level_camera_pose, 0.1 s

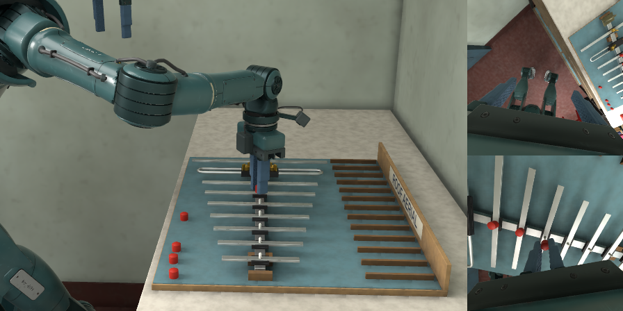R 52 485 1150, -1 100 0, 45 0 -89, 15. L -279 227 1466, 0 100 0, 64 0 -77, 110. Base. Camera 564, 0 34 94, 100 0 0
R513621537499600500545500411015 L430557617500600500564500423110 B500500500

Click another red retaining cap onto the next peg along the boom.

R513623537499600500545500411000
